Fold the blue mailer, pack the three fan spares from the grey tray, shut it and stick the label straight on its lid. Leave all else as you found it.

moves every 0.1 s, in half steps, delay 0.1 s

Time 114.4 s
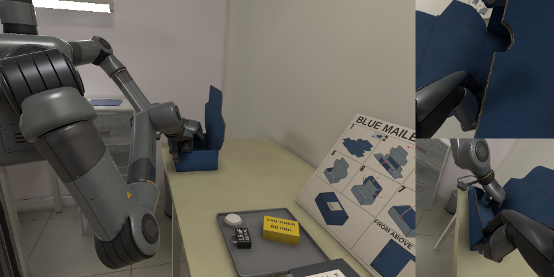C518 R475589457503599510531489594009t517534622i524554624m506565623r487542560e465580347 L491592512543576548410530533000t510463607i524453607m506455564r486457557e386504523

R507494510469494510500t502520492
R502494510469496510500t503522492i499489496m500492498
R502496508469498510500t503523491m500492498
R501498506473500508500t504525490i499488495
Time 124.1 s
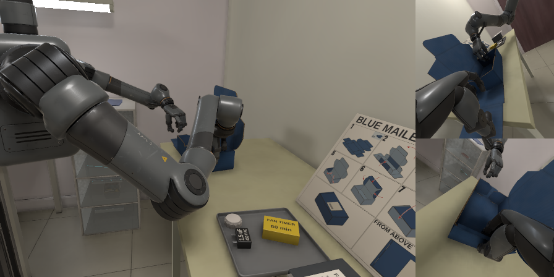C518 R507591462500600492483508598006t517534623i524554624m506559623r487542557e486565361 L464590533518597482431525568029t517485608i527422609m506456575r487459566e367527522

R507504501 L490532520512500512500
R503508501 L492532515513500514500
R502510499t500515495 L494526512512500512500
hold
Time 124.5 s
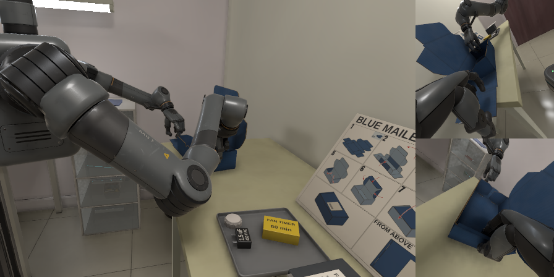C518 R509591462500600492479507597006t518534623i524554624m506559623r486542556e487563362 L461597538509599491430513570029t517485608i527422609m506456575r487459566e370527523

hold
R500510500
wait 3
L500500500
L500498500
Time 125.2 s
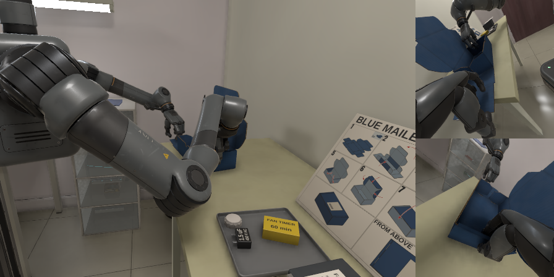C518 R509591462501600493479507597006t517534623i524554624m506558623r486542556e487563362 L461598538507600494429509570029t517485608i527422609m506456575r487459566e371527523

hold
hold
hold
R502506499500496500500
R502502499500494500500
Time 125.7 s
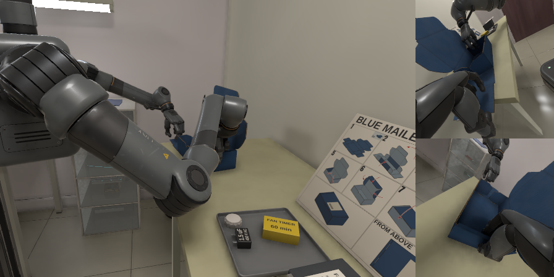C518 R509591462501600493479507597006t517534623i524554624m506558623r486542556e487563362 L461598538507600494429509570029t517485608i527422609m506456575r487459566e371527523

R500502500500490500500
R500502500500486500500
R500502500500482500500
R499502498498482501500
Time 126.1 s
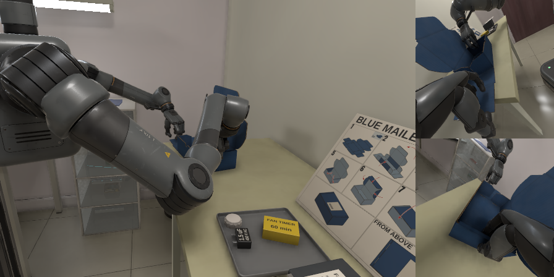C518 R509591462501600493471507596006t517534623i524554624m506558623r486542556e488563363 L461598538507600494429509570029t517485608i527422609m506456575r487459566e371527523

R500502500498486501500
R500504500500490500500
R497506499
R499510498
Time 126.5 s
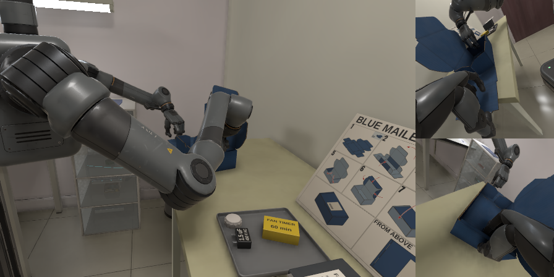C518 R509591462502600493461507592005t518534623i524555624m506557623r486542556e489561364 L461598538507600494429509570029t517485608i527422609m506456575r487459566e371527523

hold
hold
R499510498498498501500
hold
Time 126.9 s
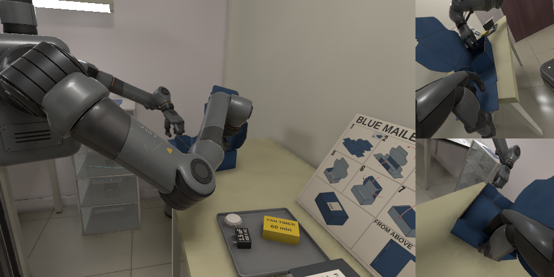C518 R509591462502600493461507592005t518534623i524555624m506557622r486542556e489561364 L461598538507600494429509570029t517485608i527422609m506456575r487459566e371527523

hold
L520502515492508493500
L539506530484514485500
R500510500 L547512533479514483500
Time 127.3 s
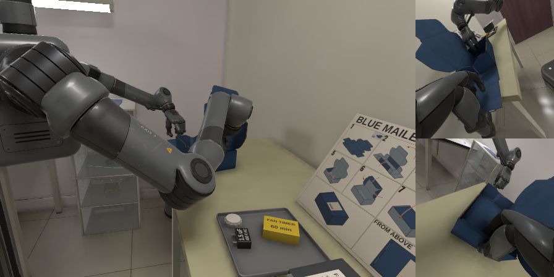C518 R509591462502600493460507591005t518534623i524555624m506557622r486542556e489561364 L463598540510599489433515572029t517485608i527422609m506456575r487459566e373529522

Rt499515495m500499500 L541514525482512484500
L528514513488510488500
L516514506492506493500
L503524496488502499500
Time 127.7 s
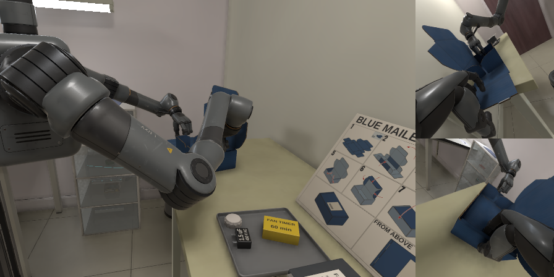C518 R509591462502600493460507591005t518534623i524555624m506557623r486542556e489561364 L471601544519595476442531575029t517485608i527422609m506456575r487459566e393539517

L500526496488500499500e553524468
L511512499495502494500e542512476
L521500488499502494500i500500501e500492504
L522498476498500496500
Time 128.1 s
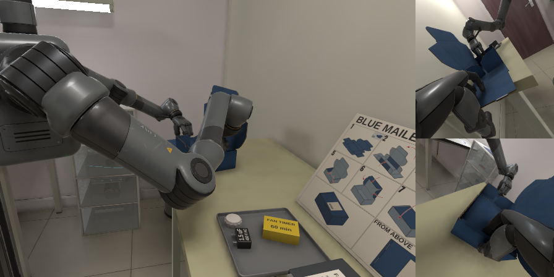C518 R509591462502600493460507591005t518534623i524555624m506557623r486542556e489561364 L472603543522593470444537574029t517485608i527422608m506456575r487459566e404544511

L514486482502500499500
L505474491505500502500
L504464494
L506456493
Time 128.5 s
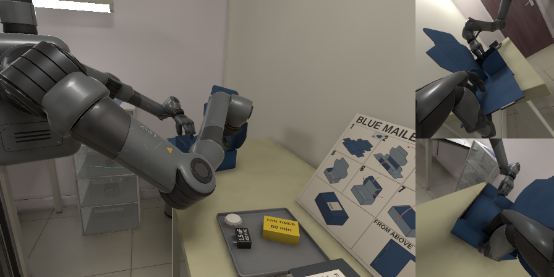C518 R509591462502600493460507591005t518534623i524555624m506557623r486542556e489561364 L475600539522593471444536575029t517485608i527422609m506456575r487459566e396538516

L506450490497500499500
L510446484495500498500
L515440475494500496500
L519438465493500494500
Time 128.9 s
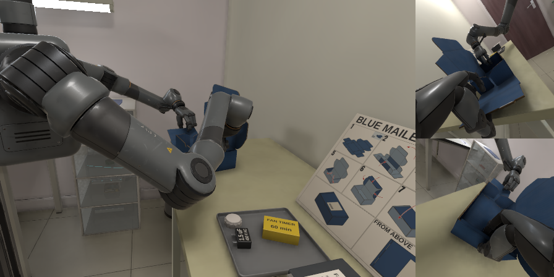C518 R509591462502600493460507591005t518534623i524555624m506557623r486542556e489561364 L477588536523592469444538574030t517485608i527422609m506456575r487459566e391531520

L523442456493500494500
L527448450491500495500
Rt498516494 L532454443491500495500
L534464437494500496500t501499500
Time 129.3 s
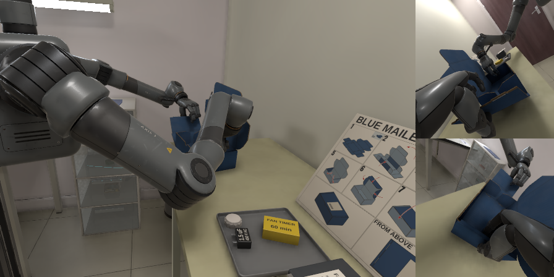C518 R509591462502600493460507591005t517534623i524554624m506557623r486542556e489561364 L482576526527590465446544572030t517485608i527422609m506456575r487459566e386525522

L534472433496500497500
L534482435
L532496445500500500500r500501500
L526508452503500501500t500498499
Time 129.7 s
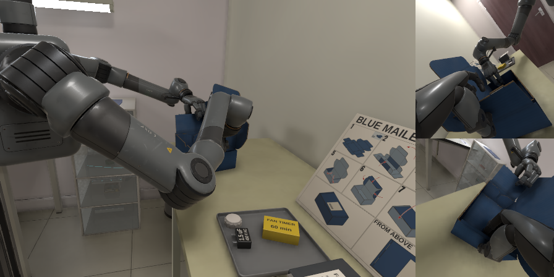C518 R509591462502600493460507591005t517534623i524554624m506557623r486542556e489561364 L489570512528589463447546571030t517486608i527422609m506456575r487459567e385523523

L523520456504500503500
Rt501517495i499493498m500497499 L518520467502500504500r500502499
Rt503519494i500496499 L495508513496500502500t501492497
Rm500498499 L473498559492498497500t501491497
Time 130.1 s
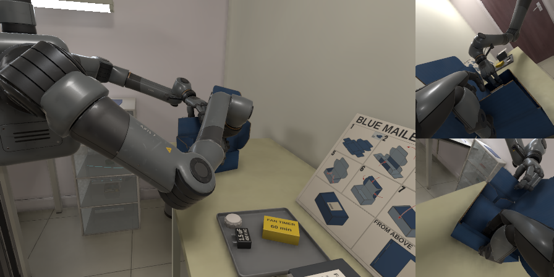C518 R509591461503600492460508591006t513530623i524551623m506555622r486542556e489561364 L491572507525591468446541574034t517490609i527422609m506456575r487458568e387523522

Rt504520494 L459492590491498495500t501492497r500503499
Rt504518495i500494498 L452492598494498496500t501495497
Rm500498499 L453492593
Rt505516495i499492497m500497498 L459490581t500501500r500499500
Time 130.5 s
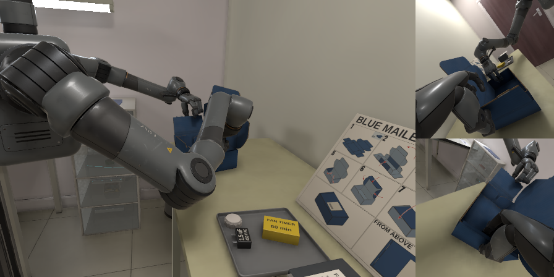C518 R509591462502600493460507591005t514534623i524554624m506556622r486542556e489561364 L483570525528589464447546571025t518481606i527422609m506456575r487461566e384523523

L466484569t499504502
L475482554
L487488528t499503501
L495496509
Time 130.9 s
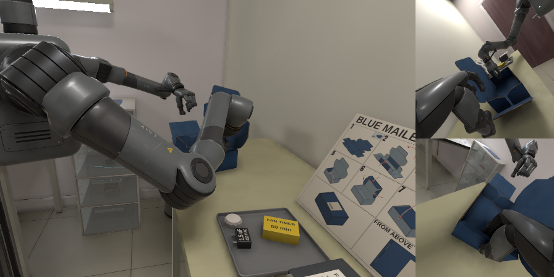C518 R509591462502600493460507591005t514534623i524554624m506556622r486542556e489561364 L476566538528589464447546571028t517484608i527422609m506456575r487460567e385523523

Lt500501500
hold
Rt506516495 Li500500501
Lt500503505i500496507m500500507
Lt500510513i501486514m500495525
Lt500521514i502477513m500470544
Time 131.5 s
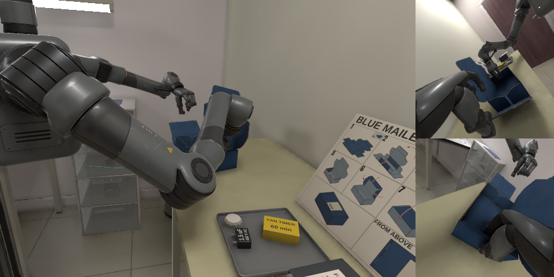C518 R509591462502600493460507591005t515534623i524554624m506556622r486542556e489561364 L475566538528589464447546571030t517485609i527421611m506456576r487460567e385523523

Lt500524509i502478507m500447541
Lm500448524
Li500495499m500466505
Lt500503499m500482500
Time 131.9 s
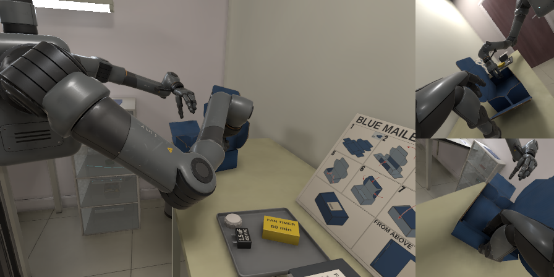C518 R509591462502600493460507591005t515534623i524554624m506556622r486542556e489561364 L475566538528589464447546571091t517510623i529395624m506410625r487460567e385523523

Rt507516495
Lm500496500
L499502503t500491502i499508502m500504500
L486508509504500503500t500485502i499514502m500510500
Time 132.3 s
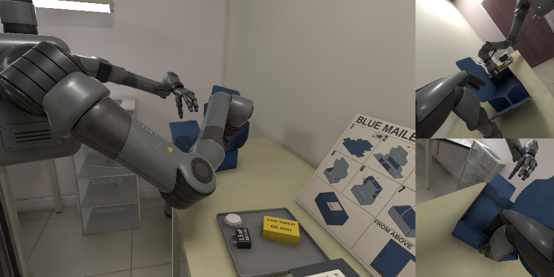C518 R509591462502600493460507591005t515534623i524554624m506556622r486542556e489561364 L475566538528589464447546571096t517513622i529394623m506393625r487460567e385523523

L472512516505500506500t500483501i498516501m500511500
L467512518507502506500t500488500i499511500m500511500
L467514518506502504500t500490500i499510500m500511500
L467514518506500504500t500493500i499509500m500512500
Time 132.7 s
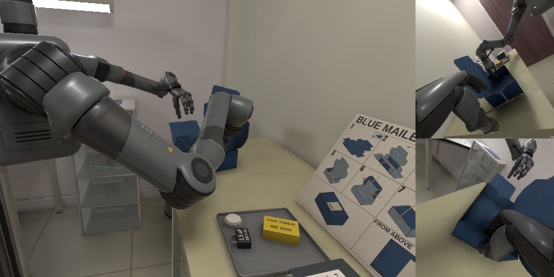C518 R509591462502600493460507591005t515534623i524554624m506556622r486542556e489561364 L471568541525591467446542573071t517496624i527411625m506405625r487460567e383522523

L470516516504500505500t500493500i500504500m500512500
L474518515i500504500m500505500
Rt508516494m500496498 L478522510497502499500t500501500i500501500m500500499
L484528508493502494500t500496500i500504500m500501500r500499499
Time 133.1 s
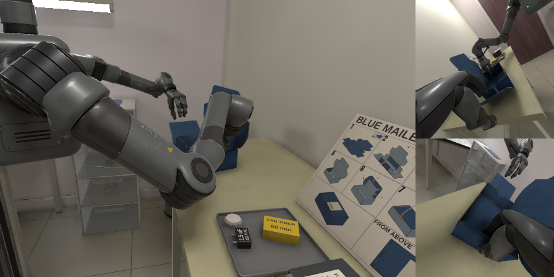C518 R509591462502600493460507591005t515534623i524554624m506556622r486542556e489561364 L464572544522593470445538574053t517488624i527418625m506418625r487460567e380522523

L491534504487500491500t500499500i500501500m500502500r500499500
L496540500483500488500t500494500i500503500m500504500
L499542498480500485500t500501500i500499500m500502500r500500501
L503542496477500484500t500501500
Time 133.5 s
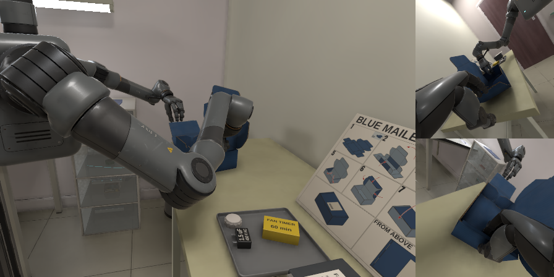C518 R509591462502600493460507591005t516533622i524554624m506556622r486542556e489561364 L461579545528588462448548571049t517485624i526421625m506419625r487459566e382529522

L506540493477500484500i500499500
L509532487479500483500
L512522479481500487500
L518502467488500493500
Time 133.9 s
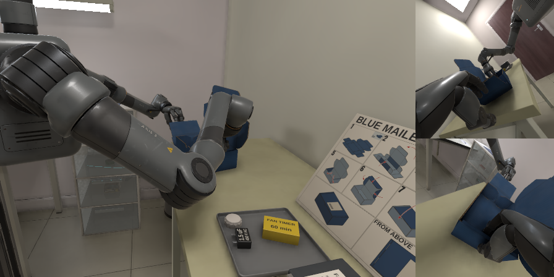C518 R509591462502600493460507591005t517533622i524554624m506556622r486542556e489561364 L463586543539576447455565561050t517486624i527420625m506420625r487459567e392542516

L521486457
L525476450499500498500
L531478443498500496500
L534484442496500497500m500499500
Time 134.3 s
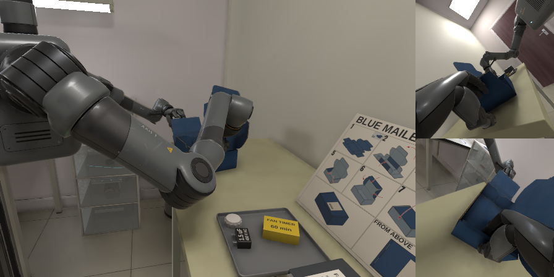C518 R509591462502600493460507591005t517533622i524554624m506556622r486542556e489561364 L467585534541571443458570557050t517486624i527420625m506420625r487459567e385541518

L535490443496500497500
L538494449496500497500
L542498453496500497500
L539496457
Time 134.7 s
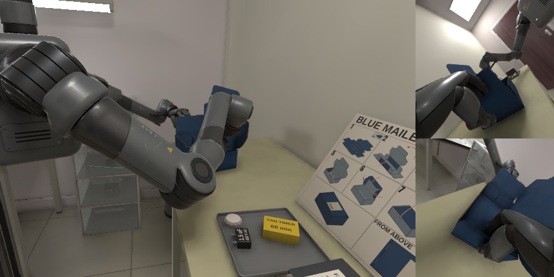C518 R509591462502600493460507591005t517533622i524554624m506556622r486542556e489561364 L475582522543569441459573556050t517486624i527420625m506420625r487459567e381540519

L530490461
L523490460503500501500i500495500
L521494461507500506500i501492500
L518498472514498511500i501493500
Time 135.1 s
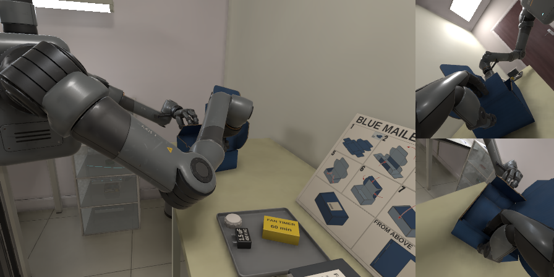C518 R509591462502600493460508591005t518533623i524554624m506555621r486542556e489561364 L481580514543568441460573555048t517486624i526424624m506420625r487459567e382540519

L514500482523496516500i500495500
L510502489527494520500
L508506489528492522500i500499501
L506504495520494515500i500502500
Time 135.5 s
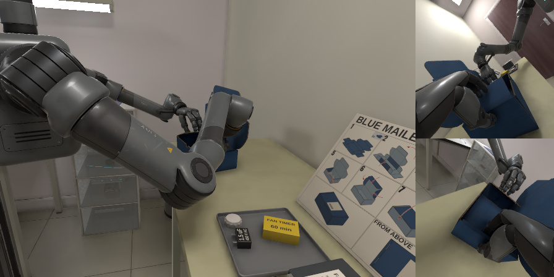C518 R509591462502600493460507591005t518533622i524554624m506555621r486542556e489561364 L484580509536581453451559564051t517486624i527417624m506420624r487459567e380534521

L504502498510496506500i500503500
L501502502
hold
Lt500499500i500501500m500501500
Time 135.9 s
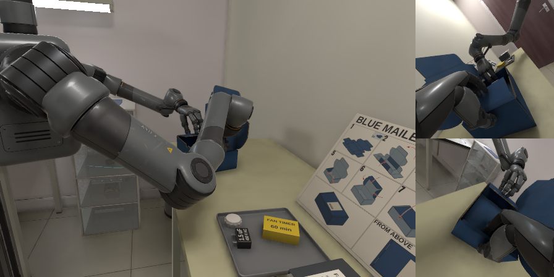C518 R509591462502600493460507591005t518533622i524554624m506555621r486542556e489561364 L485580509532587462445549567051t517487624i527419625m506419624r487459567e379530522

L504504500504502505500t500495500i500505500m500505500
L506508499511502510500
Rt505516495 L508508498515502513500t499500500i500505500
L508508498515502513500t500501500i500505500m500505500
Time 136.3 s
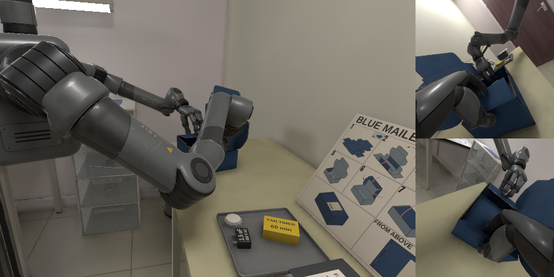C518 R509591462502600493460507591005t518533622i524554624m506555621r486542556e489561364 L485581509528589465444545570046t517485624i526422625m506421625r487459567e380529522

L506510499516500515500i500505500m500505500
L504508500518498514500i500505500m500505500
L504508500517498512500i500505500m500505500
L504508500515498513500i500504500m500505500
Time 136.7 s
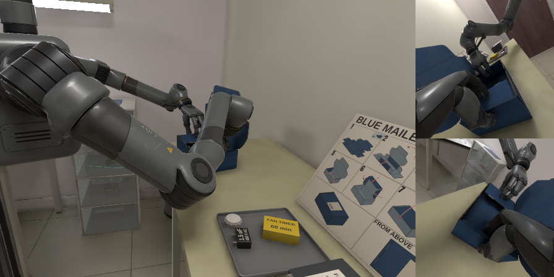C518 R509591462502600493460507591005t517533623i524554624m506555621r486542556e489561364 L486583509519595476440530574043t517486624i526428625m506425625r487459567e383525523

L504510500519496517500i500505500m500505500
L505512502526496521500i500505500m500501500
L505516502526494523500i500505500
L506516504525492524500i500505500
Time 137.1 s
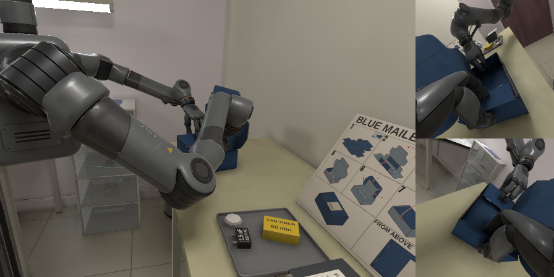C518 R509591462502600493460507591005t517533623i524554624m506555621r486542556e489561364 L487585509508599491436512576038t517486624i525434625m506428625r487459567e387519523

L504514505524492522500t500497500i500501500m500501500
L503512505523490520500t500491499i500502499m500504499r500500499
L503510505517490516500t500491499i500502499m500505499r500500498
L503508507512490512500t500493499
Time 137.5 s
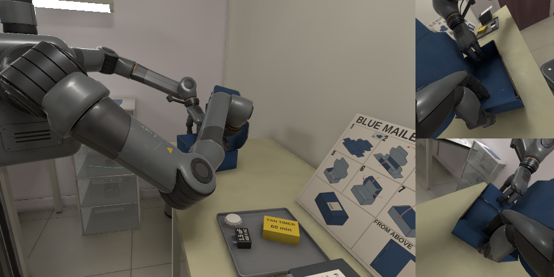C518 R509591462502600493460507591005t517533623i524554624m506555621r486542556e489561364 L487587510491599509431488571034t517483624i525437624m506428625r487459567e394513522

L502504508507492506500r500500498
L499502507500494500500
L495500509492496493500
L493498512486496485500
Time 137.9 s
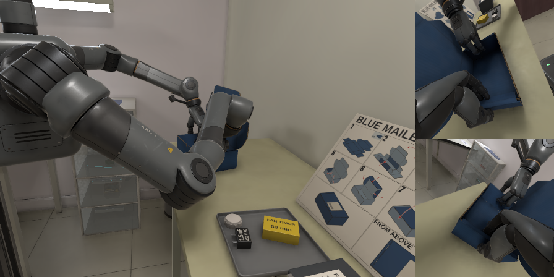C518 R509591462502600493460507591005t517533623i524554624m506555621r486542556e489561364 L487588511486598513428480566026t517476623i525439624m506429625r487459564e396511521

L493498512482494480500
L494500510482492480500
L496502506484492481500
L498502505489492485500t500497500i500504500m500506499
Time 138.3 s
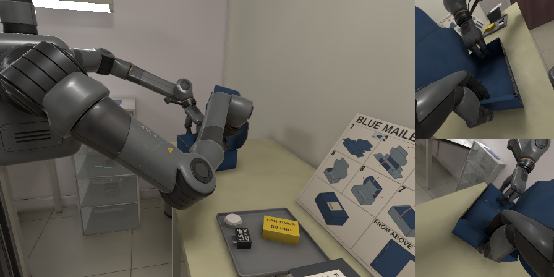C518 R509591462502600493460507591005t518534622i524554625m506556622r486542556e489561364 L486588513498600502424497565026t517476623i525438624m506429625r487459564e388515523

L500500504493496490500t500496500i500505500m500507499r500500499
Rt504515496i499490496m500496498 Lt500495499i500505499
Lt500494499i499506499m500508498
Lt500494499i499507499m500509498r500500499
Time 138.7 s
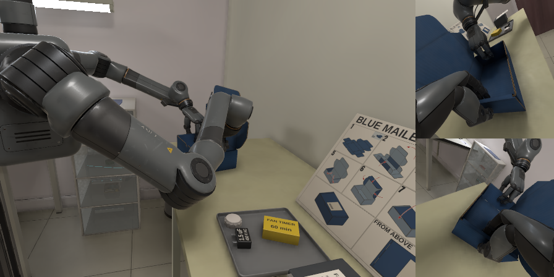C518 R509591462502600493460507591005t518534623i524554625m506556622r486542556e489561364 L486588513505600496422507562020t517473623i525440624m506431625r487459563e384518523

Lt501493499
L500498504504500505500t501492498i499507498m500509497
L501498506510502513500t501491498m500509497r500500499
L504496505516504519500t501490497i499508497m500510496
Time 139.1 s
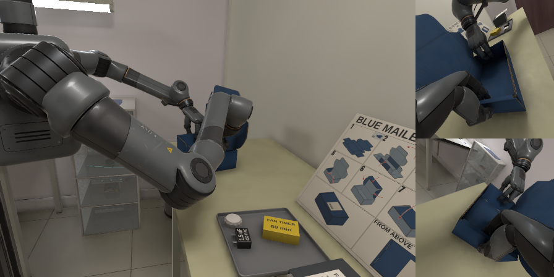C518 R509591462502600493460507591005t517534623i524555625m506556622r486542556e489561364 L486588512503600498422503563018t517472623i524442625m506432625r487459563e385517523

L505496502520504524500t502489497r500499499
L504496503520502524500t502487497m500511496
L503496505518500520500t502486496
L499498507505498506500t503485496i499508497m500512496r500500499
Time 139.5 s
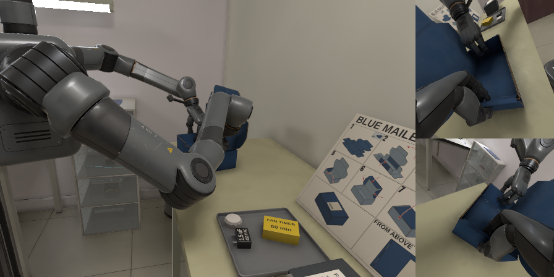C518 R508591462502600493460507591005t517535623i524555625m506556622r486542556e489561364 L486587512488599511425483564018t516472623i524443625m506432625r487459561e393511522

L494500512491496491500t503483495m500513496
L493502512490496487500
L496502511t504483494i499509496m500515494r500500499
Lt504483495i499511496m500516494
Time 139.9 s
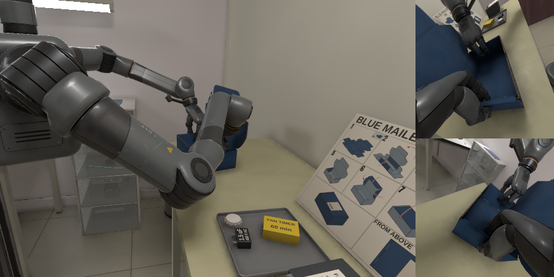C518 R508591463502600493460507591005t517535623i524556625m506557622r486542556e489561364 L486587513492599507424489564017t516470623i524442625m506431626r487459561e391512522

L501500506500498500500t504482494i499512495
hold
Rt503512496i499488495m500494497 Lt505480493i499512495m500517493r500499499
L499500507497498493500
